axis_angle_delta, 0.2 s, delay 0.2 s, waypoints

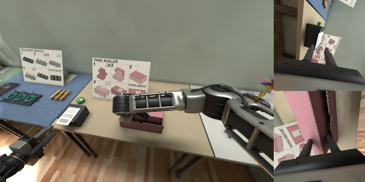R 444 64 119, 50 -5 -86, -86 9 -50, 50. L 318 433 101, 96 -8 -25, 25 -1 97, 35. Base. Head 5 41. Camera 123 7 557, 75 6 -66, 8 -100 0

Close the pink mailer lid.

right position: -0.6 0.0 -0.2; rotation: 0.10 0.99 0.01 16.1; gripper: 5.7
left position: 0.0 0.3 -0.1; rotation: 0.95 0.05 0.32 0.3
base: 0.0 0.0 0.0
